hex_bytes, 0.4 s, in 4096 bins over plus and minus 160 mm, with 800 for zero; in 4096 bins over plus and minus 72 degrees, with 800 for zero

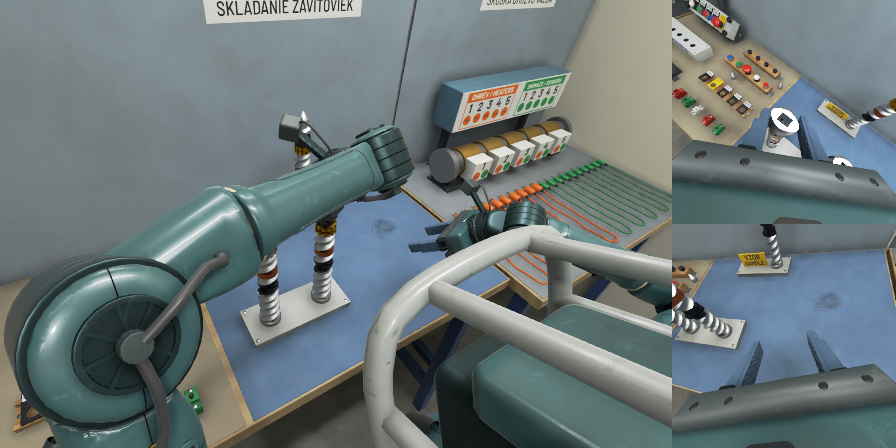R 223 506 567, -60 64 48, 63 0 78, 62. L -75 337 431, -68 64 36, 48 1 88, 39. Base. Camera 651, 5 64 76, 100 -7 0

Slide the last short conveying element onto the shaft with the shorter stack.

8008008008008008006EE7BD8068F6800800800FFF800800800
